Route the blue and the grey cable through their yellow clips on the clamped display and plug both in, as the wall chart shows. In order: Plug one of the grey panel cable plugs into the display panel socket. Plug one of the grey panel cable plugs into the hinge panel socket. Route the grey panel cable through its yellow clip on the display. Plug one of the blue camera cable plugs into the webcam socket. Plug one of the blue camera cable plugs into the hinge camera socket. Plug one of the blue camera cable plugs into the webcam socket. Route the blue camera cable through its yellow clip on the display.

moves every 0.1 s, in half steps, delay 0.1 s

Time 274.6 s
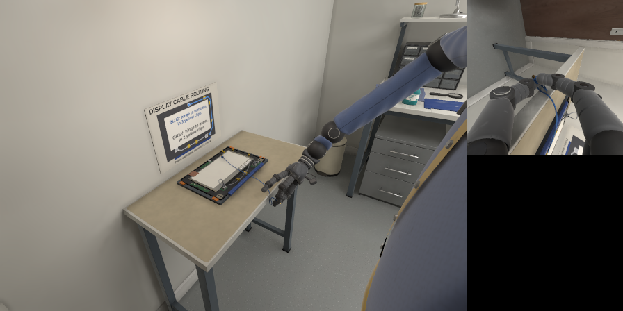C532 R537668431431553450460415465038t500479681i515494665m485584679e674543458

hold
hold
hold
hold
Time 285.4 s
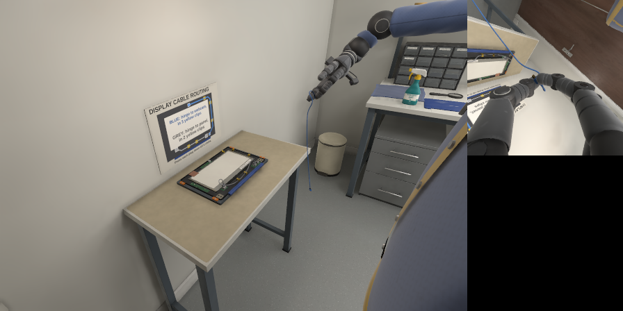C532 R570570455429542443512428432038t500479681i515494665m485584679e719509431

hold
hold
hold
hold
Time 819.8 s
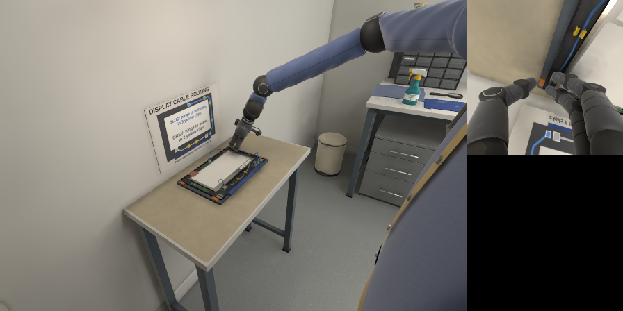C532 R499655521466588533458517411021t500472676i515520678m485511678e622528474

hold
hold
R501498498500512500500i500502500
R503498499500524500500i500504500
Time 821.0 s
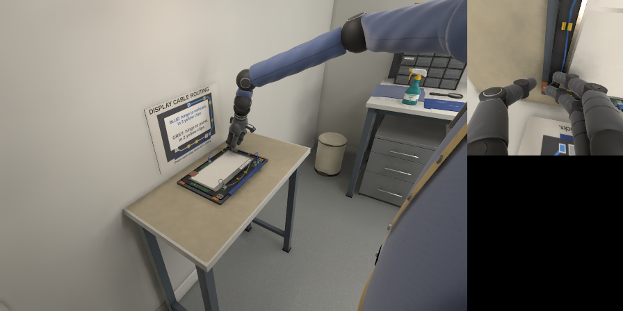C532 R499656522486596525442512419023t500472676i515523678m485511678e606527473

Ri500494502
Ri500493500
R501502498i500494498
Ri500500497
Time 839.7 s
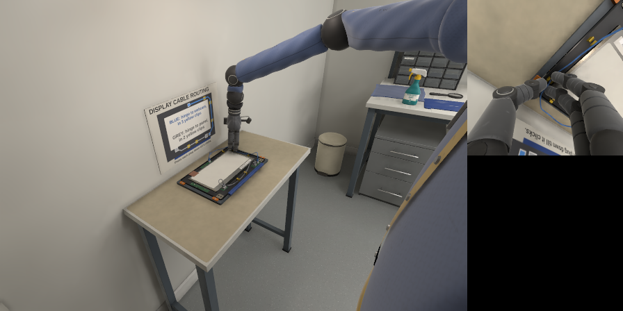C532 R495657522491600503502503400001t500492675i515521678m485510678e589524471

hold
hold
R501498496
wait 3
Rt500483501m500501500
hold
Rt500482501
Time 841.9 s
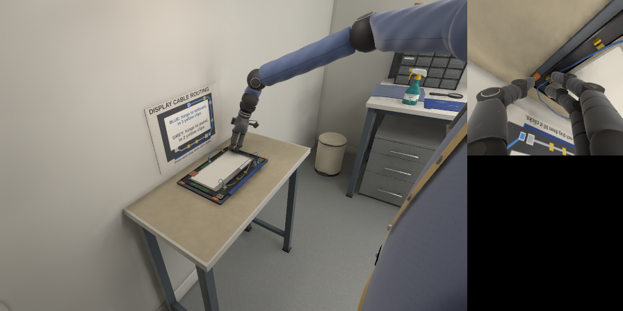C532 R496656521461592510503512401025t500468677i515520678m485511678e619528474

R511496494508500535500i500502501
R511496494508500535500i500503501
R511496494508500535500i500504501e572532487
R512496496508500535500i500504501e568530485
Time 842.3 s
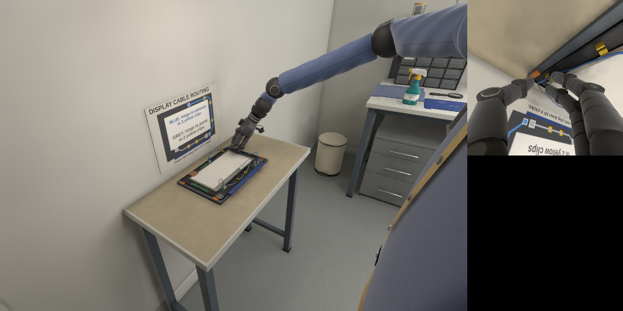C532 R497655520444582514500518402025t500468677i515520678m485511678e633533472

R510496495509500533500i500504501
R507496494505500521500
R503496497503500510500i500501500
Ri500499500
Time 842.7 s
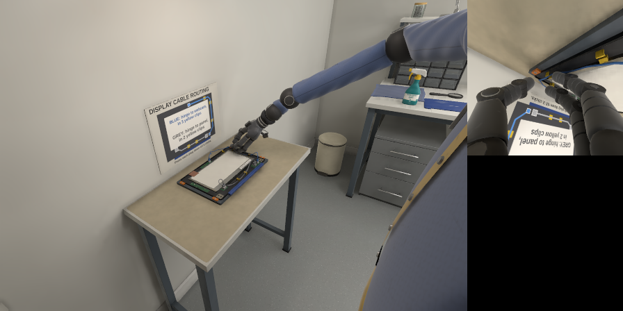C532 R498654520431570518497521402026t500468677i515523679m485511678e645537470

hold
Ri500497499
hold
Ri500499500
hold
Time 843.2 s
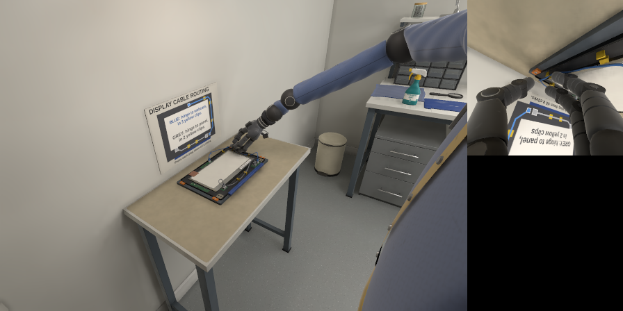C532 R499654520430569518497522402025t500468677i515520678m485511678e645537469

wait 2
R501496496500512500500
R504498495500524500500
R504498495500532500500
R503496497499534497500
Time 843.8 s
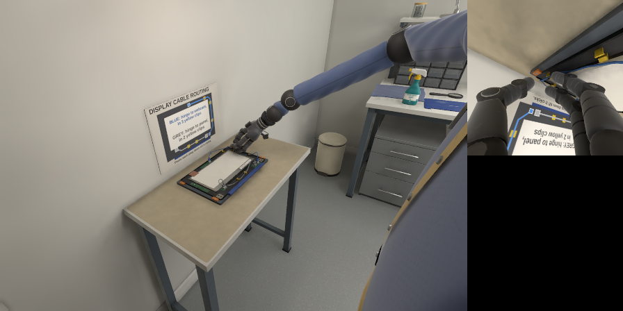C532 R499655520432569523489521403025t500468677i515521678m485511678e646538469

R501498496498534495500
R500498496495532492500
R500498496494532489500
R499498497492530486500e451496509
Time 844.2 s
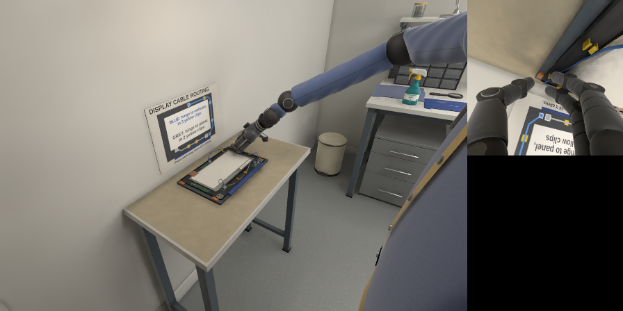C532 R500655520441572537467520408025t500468677i515520678m485511678e644539469

R496498499489522483500
R496498500488514482500i500501500
R496498500492508488500i500502500
hold
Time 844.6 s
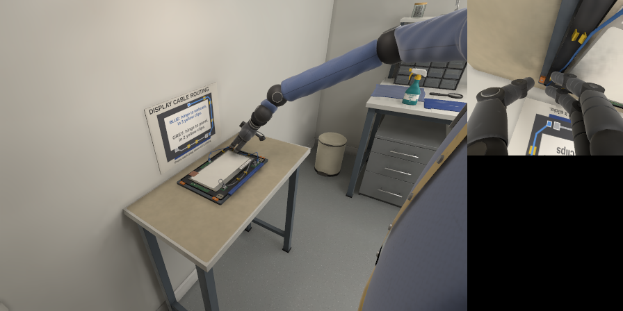C532 R500655521455580540454518413025t500468677i515520678m485511678e636538471

hold
Ri500502501
Ri500503502
hold
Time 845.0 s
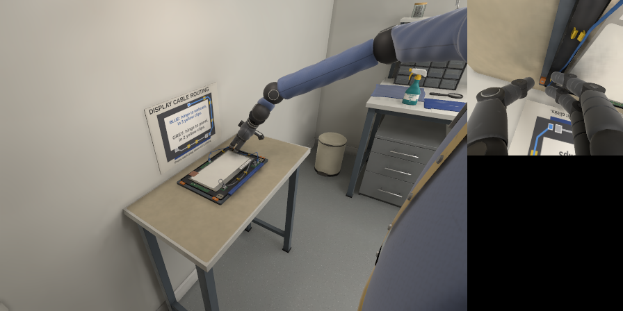C532 R500655521458581540453517414025t500468677i515520678m485511678e634537471

hold
Ri500504502m500495497
Ri500505502
hold
Ri500506502
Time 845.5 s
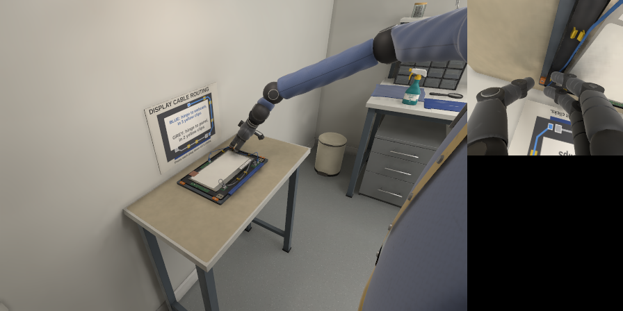C532 R500655521458582540453518414023t500468677i515520678m485506675e634537471

R499498497500500500500i500506501
Ri500507501
hold
Ri500506501
Ri500504501
Ri500503501
Ri500501501
Ri500500501
R499498497498500499500i500498501
R497500501491496495500i500497501
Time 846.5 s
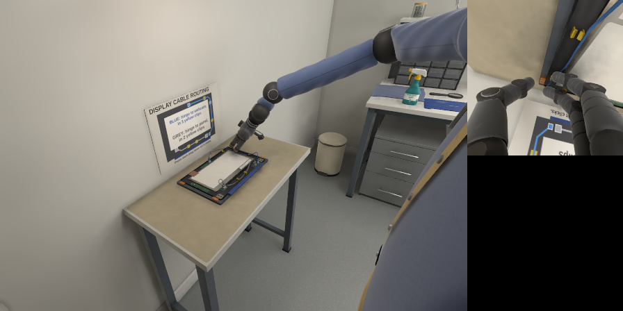C532 R500655521458582539453517414023t500468677i515521678m485506675e634537471

R496500505484494487500
R495502507479492483500i500499500
R493502508477490482500i500502500
R493502506477490482500i500504500
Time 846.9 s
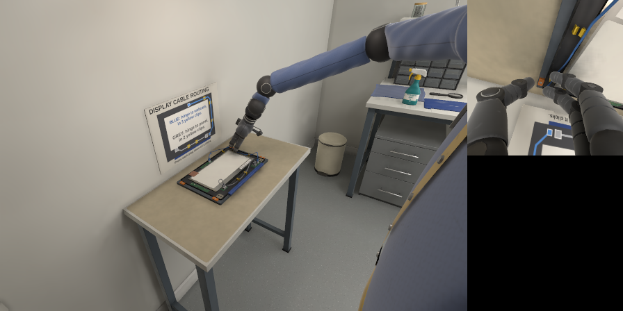C532 R499655521463589527458510410022t500468677i515518678m485506675e628536472

R493502506477490481500i500507500
R493502506477490481500i500509501
R492502503479490481500i500510501
R496498500487494489500i500509503
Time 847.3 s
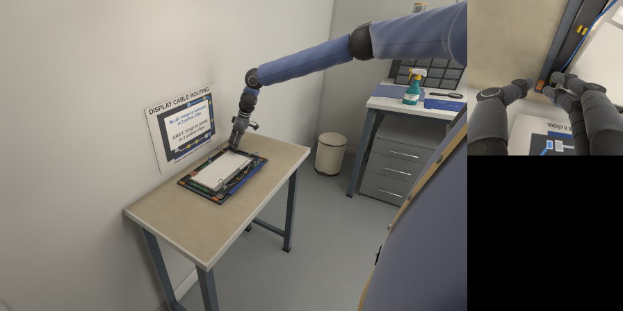C532 R498657523474596509466499406024t500468677i515522677m485506675e614534473

Ri500506503
Ri500500503
Ri500495503
R500500496i500490501
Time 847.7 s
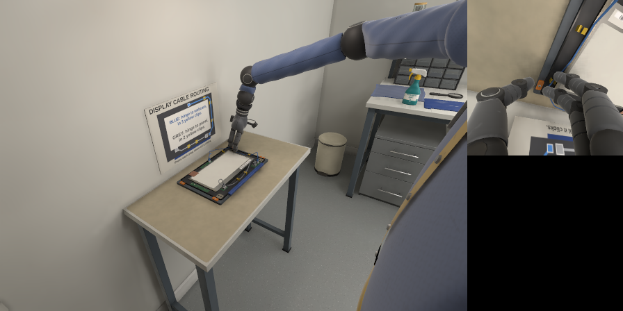C532 R497656523477597505467497406025t500468677i515525679m485506675e608533473

Ri500487499
Ri500486496
Ri500492495
Ri500503497
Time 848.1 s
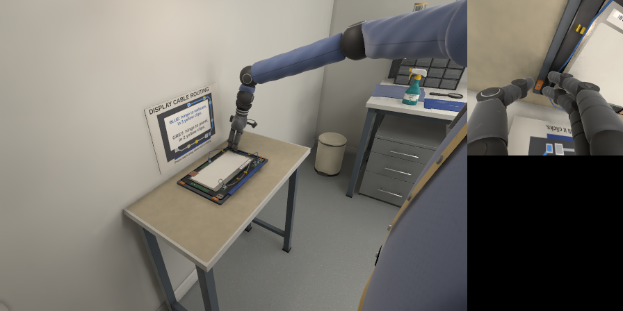C532 R497657523477597504467497406019t500468677i515512678m485506675e607533473

Ri500510498
Ri500511499
Ri500508502
R499494497500498496500i500503503
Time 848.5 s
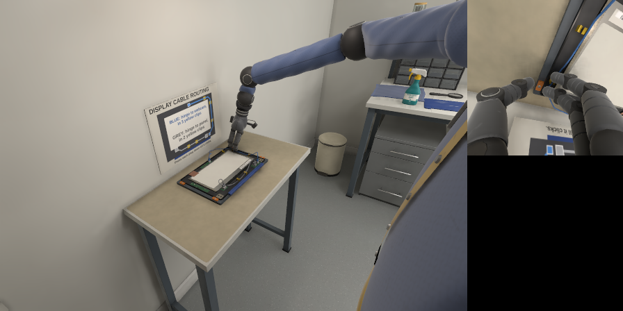C532 R497657523477597505467497406023t500468677i515520675m485506675e607533473

R499494497495498490500i500499502
R496494499491496486500i500498501
R497496501486496482500
R497496501486494480500
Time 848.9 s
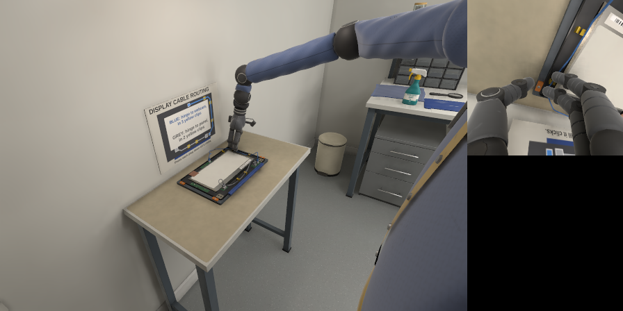C532 R497657523484599500469494405023t500468677i515521678m485506675e601533472

R496496500488494480500
R498496499493496484500
R499496497497498490500
R501496496500500496500
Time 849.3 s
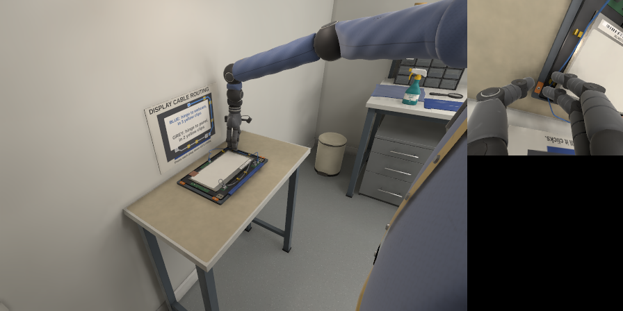C532 R497657523495600491471490405023t500468677i515521678m485506675e584532469

hold
hold
hold
hold
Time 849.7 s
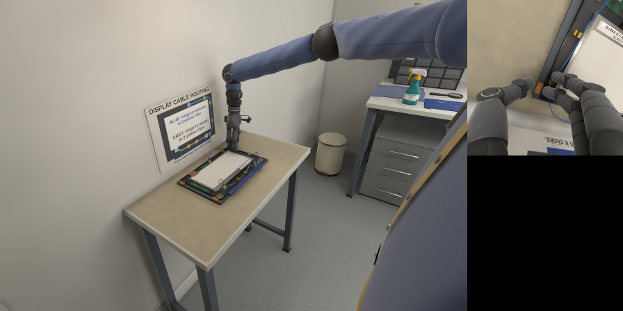C532 R497657523496600491471490405023t500468677i515521678m485506675e581532468

R500498496499498497500
R500500496499496497500
R498500495499496497500
R501500498499496497500
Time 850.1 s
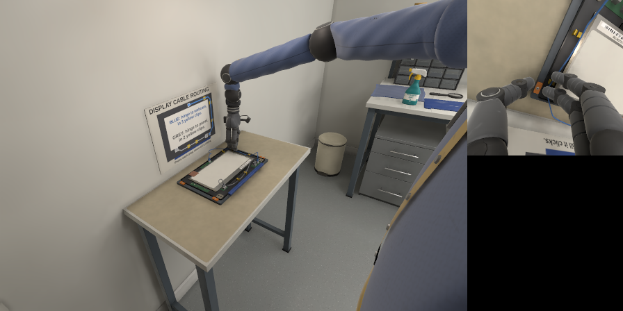C532 R496657523498599490473490404023t500468677i515521678m485506675e579532468

R501500498499496497500
R501500496499496497500
hold
R500498496
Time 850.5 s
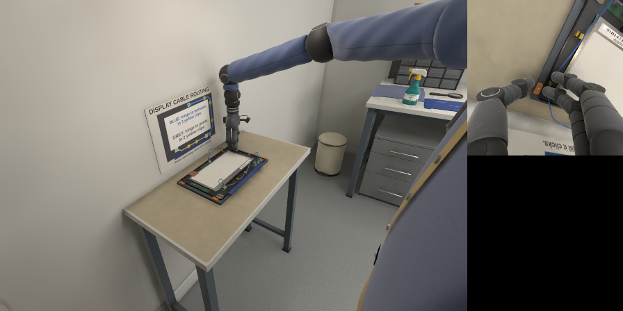C532 R497658523499599489475489404023t500468677i515521678m485506675e576533467

hold
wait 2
R501500496
hold
hold
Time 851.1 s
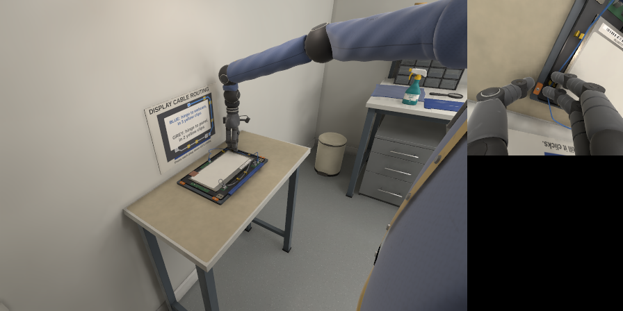C532 R496658523499599489475489404023t500468677i515520678m485506675e575533467

hold
R501500496
hold
R501500496
hold
R501500496500500500500
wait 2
R501498496
R501496496
R501494496
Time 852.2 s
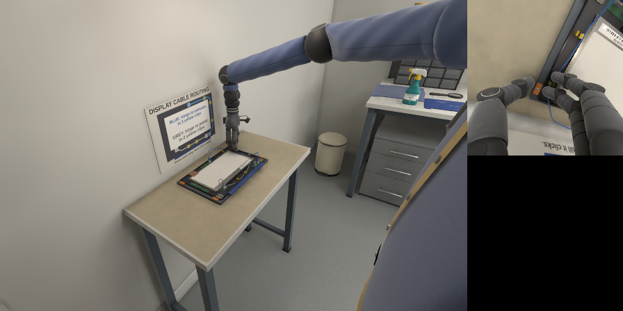C532 R496658523499599488475489404022t500468677i515520678m485505675e575533466

R501490496
R501488496
R501486496
R500486496
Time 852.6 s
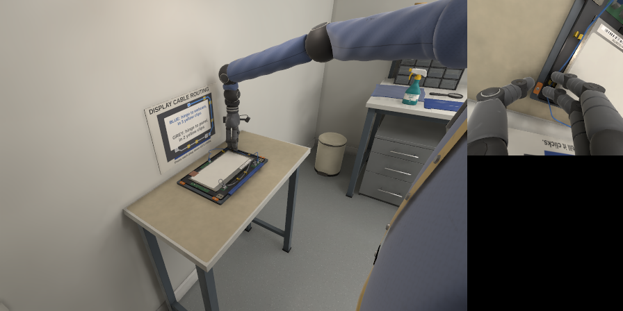C532 R497657523499599489475489404023t500468677i515521678m485506675e576532467

R500484496
R500484496
R501480496e489492496
R502476494504500500500
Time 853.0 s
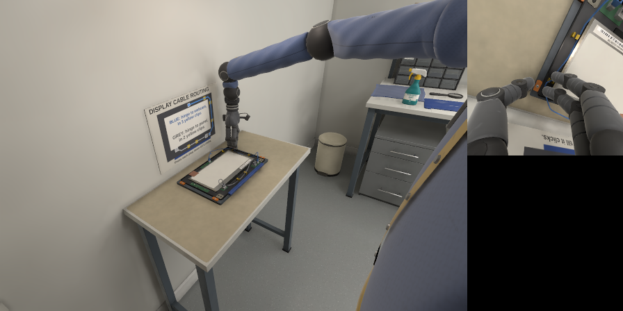C532 R496655523499599489475489404023t500468677i515521678m485506675e576531467

R503472493511500500500
R503478493
hold
hold
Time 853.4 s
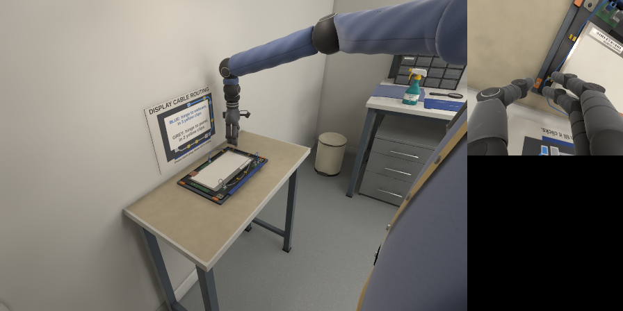C532 R497650522499600494475494403023t500468677i515521678m485506675e581526469

hold
hold
hold
hold
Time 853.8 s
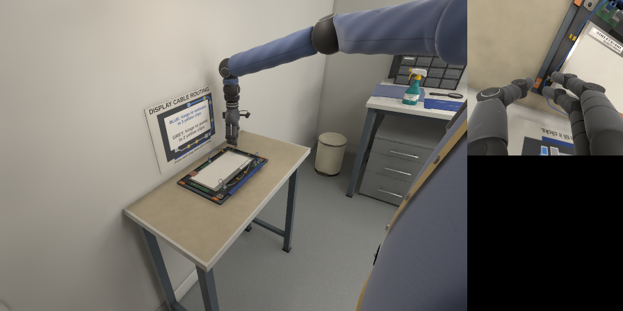C532 R497651522499600493475493403023t500468677i515521678m485506675e581527469

Rt500480500i500515501m500514502
Ri500523504m500516504
Ri500523504m500522507
Ri500523502m500522505
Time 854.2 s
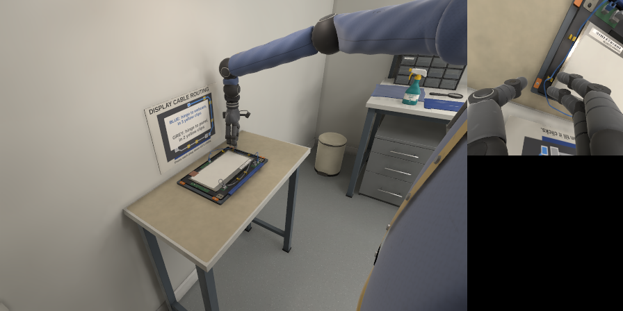C532 R497651522499600493475493403053t500452677i515536681m485518678e581527469

Ri500520499m500523504
R501496496i500518498m500520501
Ri500517497m500519500
Ri500514497m500517499
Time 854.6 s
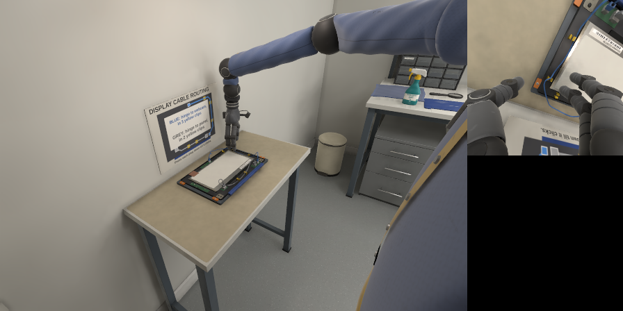C532 R497651522499600493475493403080t500448677i515559681m485543682e581527469

Rm500517498
Rm500516497
Rm500515497
Rm500510497
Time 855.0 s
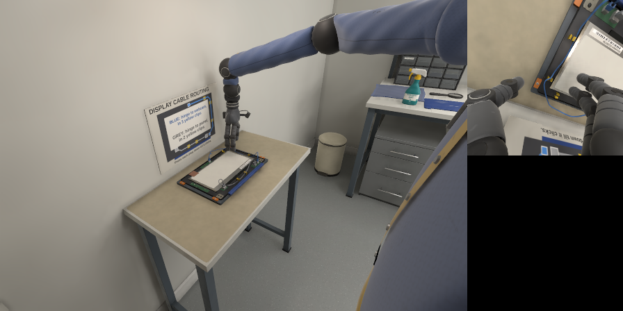C532 R497651522499600493475493403096t500448677i515570678m485562680e581527469

hold
hold
hold
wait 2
R499490476503504508500
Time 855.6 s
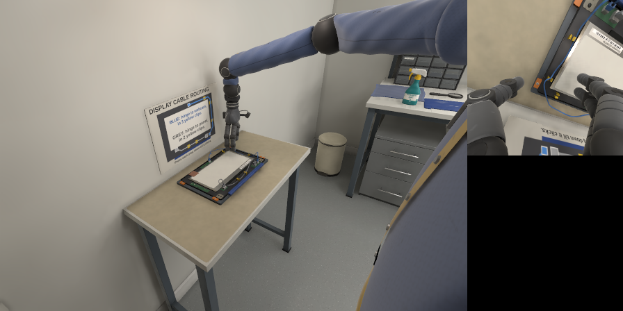C532 R497651522499600493475493403100t500448677i515570678m485570678e581527469

R496484455507510516500
R499480446507512520500
R497480447505510519500
R497486464503506514500
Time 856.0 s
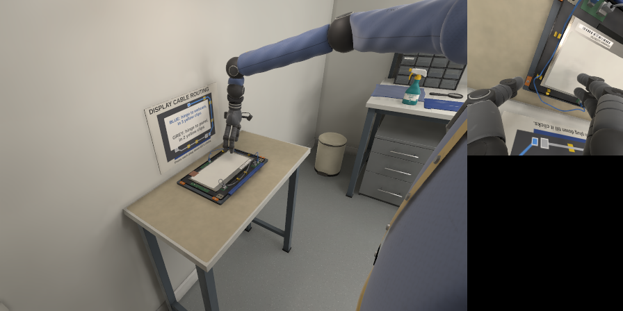C532 R496648514489599499470495405100t500448677i515570678m485570678e595526472

hold
hold
R499496497
hold
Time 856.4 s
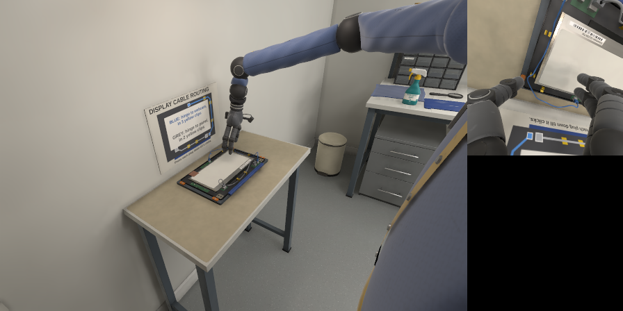C532 R495647512485599500468495405100t500448677i515570678m485570678e602527473

hold
hold
hold
hold
Rt500518500i500502502m500501502
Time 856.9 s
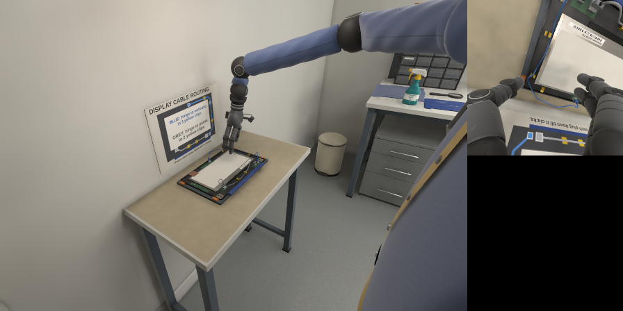C532 R495647512485599500468495405100t500448677i515570678m485570678e603527473

Rt500519502
Rt500520501i500502502m500502502
Rt500519500i500505501m500504501
Rt500521498i500506501m500506501
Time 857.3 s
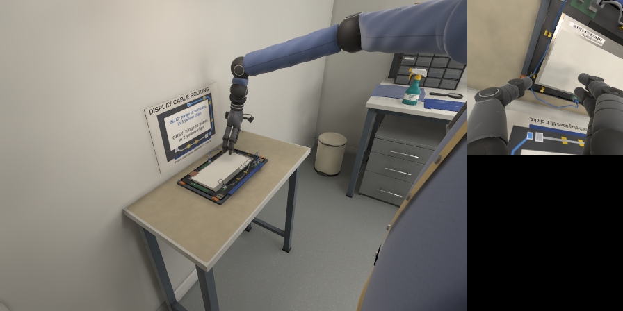C532 R495647512485599500468495405084t500466678i515573680m485572680e603527473

Rt500521497i500507500m500506500
Rt500515497i500508499m500507500
Ri500509498m500508499
Ri500509498m500508499
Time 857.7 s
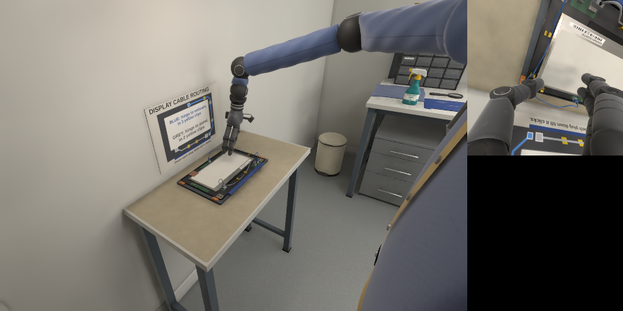C532 R495647512485599500468495405069t500489676i515581680m485579680e603527473

Rm500508498
hold
hold
R506502513497494492500i500501500
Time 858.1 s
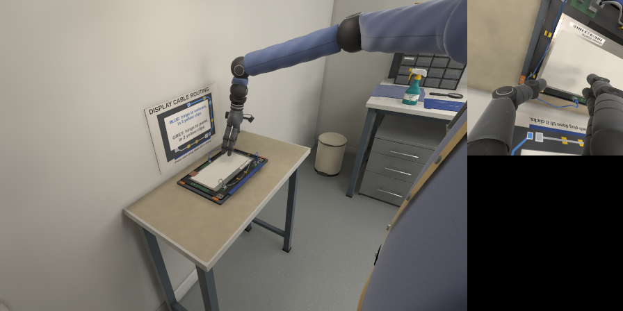C532 R495647512485599500468495405075t500492675i515590678m485589678e603527473

R513508528494488487500m500501500
R513510533493486484500
R516514532495488485500
R514516525496492488500
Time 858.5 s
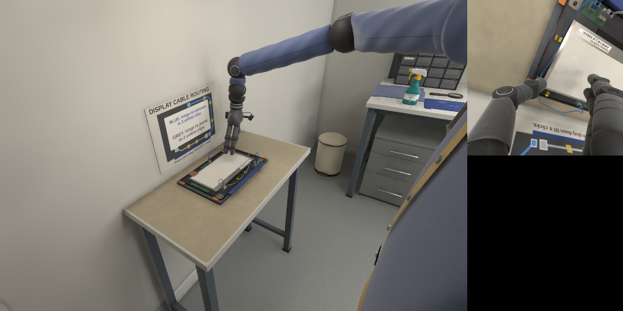C532 R498649517492600495474493404076t500492675i515591678m485591678e594527472

R512520518497494492500
R507512509
hold
hold
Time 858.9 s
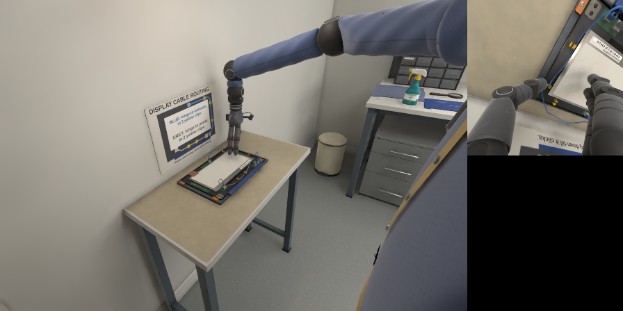C532 R500653521498600491479491403076t500492675i515591678m485591678e586528470

hold
hold
R499508497
R499518497
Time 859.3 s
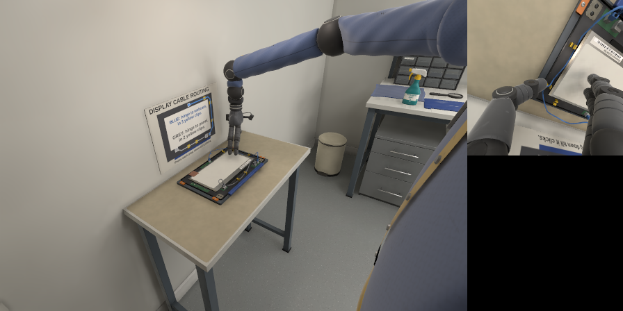C532 R500653521498600492479492403076t500492675i515591678m485591678e586528470

R500520496
R501514496
R501508496
R500504496
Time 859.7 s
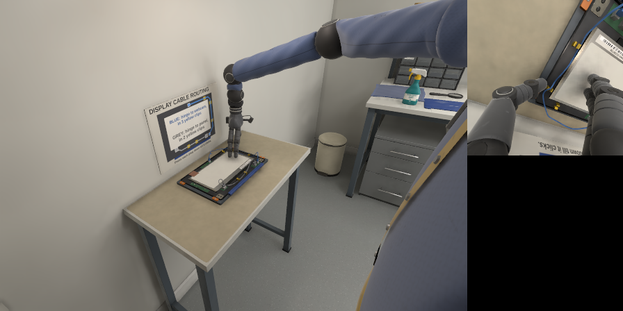C532 R500658521498600492479492403076t500492675i515591678m485591678e584531469

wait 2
Rt500501500
Rt500502499
Rt500503498
hold
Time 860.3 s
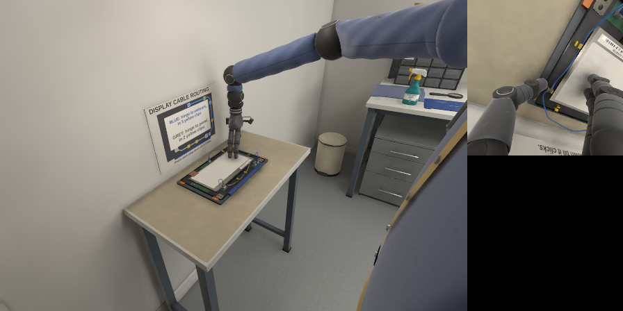C532 R500658521498600492479492403075t500494674i515591678m485591678e584531469

Rt500499501
R500494496
R496494494
R495492492
R495492492
R494490493
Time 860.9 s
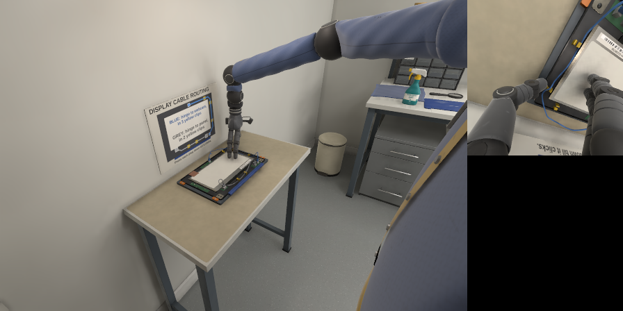C532 R499658521498600492479492403076t500493675i515591678m485591678e584531469

R494490493t500500499
R492490493t500501497
R492490493t500504496
R491488490t500507495
